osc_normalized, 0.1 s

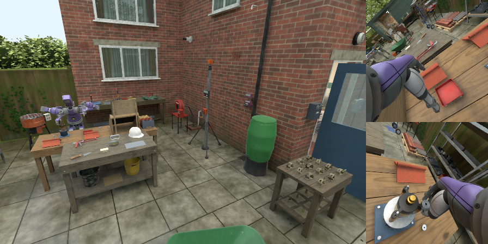R 498 -156 976, -1 0 -100, 77 -64 0, 18, tips 15 30 124, 25 64 126, 6 63 125, -10 41 57. L 498 252 1097, 0 0 -100, -100 0 0, 72, tips 15 12 123, 15 -106 124, 6 -44 74, -10 -40 66. Base. Camera 4046 599 2097, -86 39 -34, 41 91 1

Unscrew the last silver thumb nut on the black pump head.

[0.000, -0.001, 0.006, -0.003, -0.001, 0.307, 0.94, 0.002, -0.024, 0.010, 0.000, 0.020, 0.007, 0.005, 0.014, 0.001, 0.000, 0.000, 0.000, 0.000, 0.000, 0.000, 0.000, 0.000, 0.000, -0.50, 0.000, 0.000, 0.000, 0.000, 0.000, 0.000, 0.000, 0.000, 0.000, 0.000, 0.000, 0.000, 0.000, 0.000, 0.000]
